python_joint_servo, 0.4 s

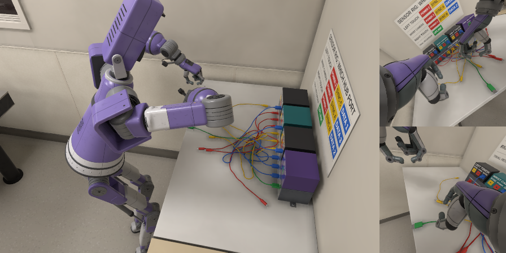R joints 128 28 -124 129 -143 48 -63, 407 36 129, -9 30 -95, 96 29 0, 14, tips 17 26 107, 17 67 108, 6 43 74, -10 40 66. L joints 105 81 -89 133 70 -41 22, 428 188 189, 14 -12 -98, -77 60 -19, 7, tips 17 -31 106, 18 -63 108, 6 -43 74, -10 -40 66. Torso joints 468. Base. Camera 49 -946 1041, 21 69 -69, 95 -31 -3
right.servo_j([2.238, 0.489, -2.169, 2.246, -2.499, 0.831, -1.101])
right.gripper.move(0.014)
right.move_thumb(0.017, 0.026, 0.107)
right.move_index(0.017, 0.067, 0.108)
right.move_middle(0.006, 0.043, 0.074)
right.move_ring(-0.010, 0.040, 0.066)
left.servo_j([1.836, 1.413, -1.551, 2.321, 1.228, -0.716, 0.378])
left.gripper.move(0.007)
left.move_thumb(0.017, -0.031, 0.106)
left.move_index(0.018, -0.063, 0.108)
left.move_middle(0.006, -0.043, 0.074)
left.move_ring(-0.010, -0.040, 0.066)
torso.move(0.468)
base.move(0.000, 0.000, 0.000)

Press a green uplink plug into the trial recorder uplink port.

right.servo_j([2.091, 0.468, -2.178, 2.047, -2.373, 0.444, -1.687])
right.move_middle(0.006, 0.043, 0.075)
left.servo_j([1.834, 1.412, -1.553, 2.320, 1.227, -0.715, 0.378])
left.move_middle(0.006, -0.044, 0.075)
